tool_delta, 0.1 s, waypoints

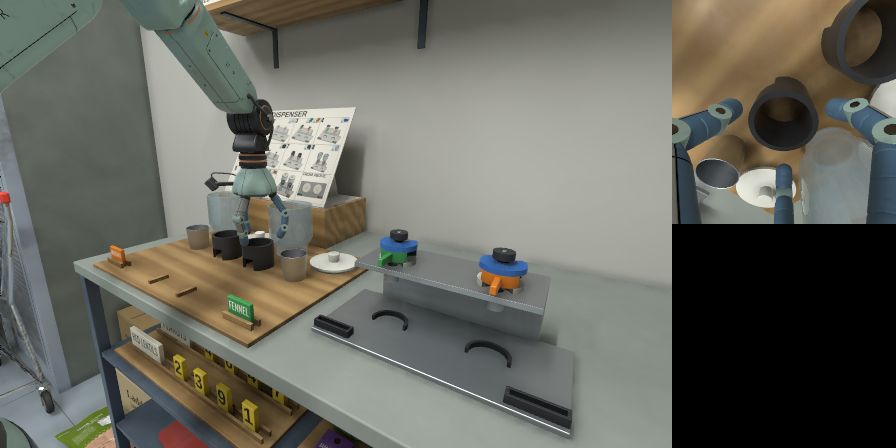R -178 226 739, 0 100 -1, 34 1 94, 84, tips 0 -50 146, 43 25 147, -43 25 146. Base. Camera 311, 0 26 96, 100 0 0

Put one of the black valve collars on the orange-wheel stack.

R500500513499499502499t500501499i501501499m500500500 B500500500
